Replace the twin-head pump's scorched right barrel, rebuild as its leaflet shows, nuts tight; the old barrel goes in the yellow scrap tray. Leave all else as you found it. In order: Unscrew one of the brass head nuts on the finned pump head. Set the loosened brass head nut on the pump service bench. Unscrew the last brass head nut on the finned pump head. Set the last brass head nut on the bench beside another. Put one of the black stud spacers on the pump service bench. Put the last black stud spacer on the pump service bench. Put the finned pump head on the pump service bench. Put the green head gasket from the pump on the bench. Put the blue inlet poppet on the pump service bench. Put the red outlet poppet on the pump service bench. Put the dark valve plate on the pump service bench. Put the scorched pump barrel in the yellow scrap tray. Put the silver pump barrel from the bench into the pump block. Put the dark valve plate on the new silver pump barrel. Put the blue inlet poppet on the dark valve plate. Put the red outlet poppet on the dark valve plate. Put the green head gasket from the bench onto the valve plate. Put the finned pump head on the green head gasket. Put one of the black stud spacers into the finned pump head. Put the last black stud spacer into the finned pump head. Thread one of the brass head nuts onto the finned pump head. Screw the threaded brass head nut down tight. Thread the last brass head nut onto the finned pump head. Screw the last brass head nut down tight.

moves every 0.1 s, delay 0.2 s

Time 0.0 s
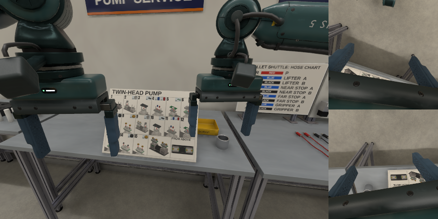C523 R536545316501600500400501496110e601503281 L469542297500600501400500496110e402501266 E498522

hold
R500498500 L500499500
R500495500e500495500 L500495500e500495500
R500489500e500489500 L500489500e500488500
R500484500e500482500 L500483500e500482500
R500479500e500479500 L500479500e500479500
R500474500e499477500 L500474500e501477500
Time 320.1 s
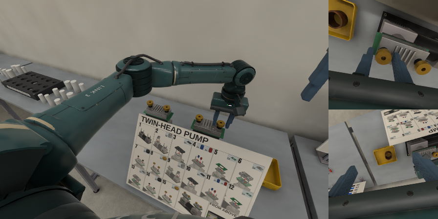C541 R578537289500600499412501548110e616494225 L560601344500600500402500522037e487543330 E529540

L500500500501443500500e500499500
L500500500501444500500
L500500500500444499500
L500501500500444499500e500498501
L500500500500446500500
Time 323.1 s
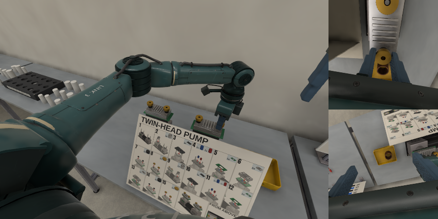C541 R578537289500600499412501548110e616495225 L560602344500600500565500576029e487543330 E529540

L500501500500557501500
L500501500499557501500e502499499
L500501500499556501500
L500501500500557501500
L500501500500557500500
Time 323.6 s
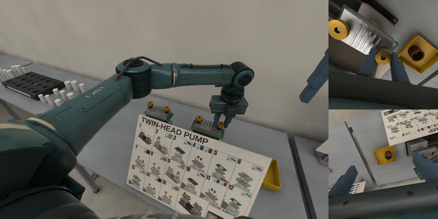C541 R578538289500600499412501548110e616495225 L560603344500600500599500485029e487545330 E529540

L500501500500557500500e499499500
Re499502500 L500501500500553500500
L500501500500534500500e500499500
L500501500500513500500
hold
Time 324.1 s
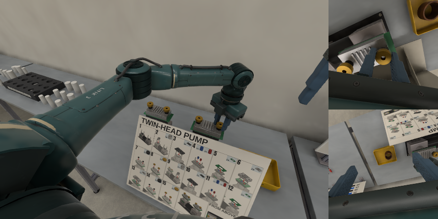C541 R578538289500600499412501548110e617494226 L560602344500600500543500410029e487545330 E529540

hold
L500501500500478500510
L500501500500455500508
L500500500500444500500
L500499500500444500500e501499500
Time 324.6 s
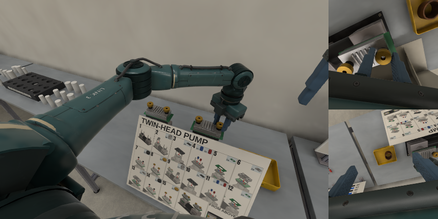C541 R578539289500600499412501548110e617495225 L560604344500600500557500418037e487546330 E529540

L500499500500444500500
L500499500501444500500
L500500500500444501500e501500499
L500500500500444500500
L500500500500444500500
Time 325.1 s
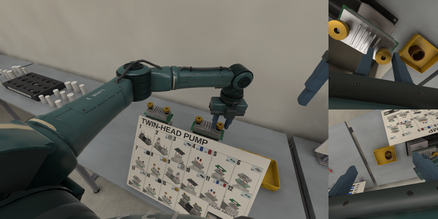C541 R578539289500600499412501548110e617495225 L560604344500600500600500504037e487547330 E529540

L500501500500444500500e499501500
L500500500500444500500
L500500500501445500500
L500500500500444500500e499500500
L500500500500444500500
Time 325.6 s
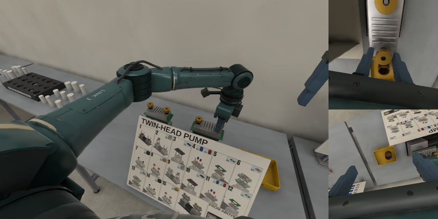C541 R578539289500600499412501548110e617495225 L560604344500600500550500587037e487547330 E529540

L500500500500444500500
L500500500500444500500e501500500
L500500500500444500500
L500500500500444500500
L500500499500444500500e499501500
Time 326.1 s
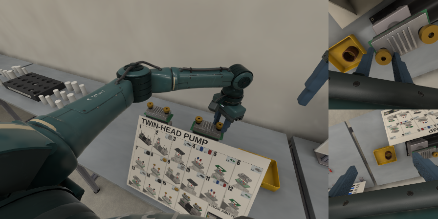C541 R578539289500600499412501548110e617495225 L560604344500600500453500588037e487548330 E529540

L500500500500444500500
L500500500500444500500
L500501500500444500500e499501500
L500500500500444500500
L500499500500444500500
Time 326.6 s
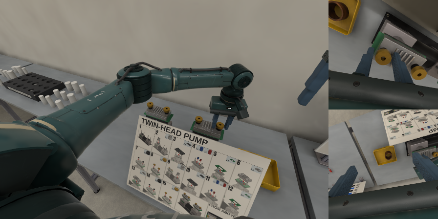C541 R578539289500600499412501548110e617495225 L560604344500600500400500507037e487549330 E529540

L500500500500444500500e500500500
L500500500501444500500
L500500500501444500500
L500500500500447500500
L500500501500467500500
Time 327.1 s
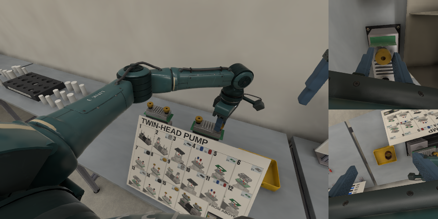C541 R578539289500600499412501548110e617495225 L560604344500600500441500420037e487548330 E529540

L500500500500487500500
hold
hold
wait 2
L500500500500522500463e501494501
L500500500500545500500
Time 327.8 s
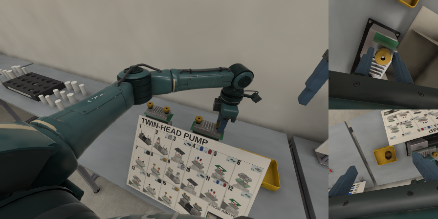C541 R578539289500600499412501548110e617495225 L560604344500600500477500403037e487550330 E529540

L500499500500556500500
L500499499499556500500
L500499499499556500500
L500499499499555500500e501496500
L500499499499556500500
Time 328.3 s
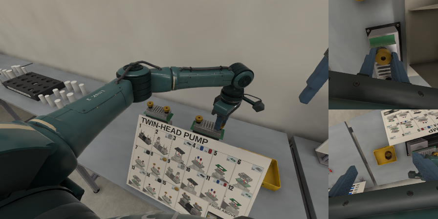C541 R578538289500600499412501548110e616495225 L560603344500600500419500442028e487548330 E529540

L500499499500556500500
L500499499500556500500
L500499499500556501500
L500498499500556501500e503495500
L500498499500556501500
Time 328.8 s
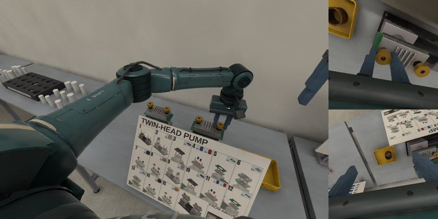C541 R578539289500600499412501548110e617495225 L560604344500600500407500537028e486548330 E529540

L500498499500556501500
L500498499500556501500
L500498500500556501500e500497499
L500498500500556500500
L500498500500556500500
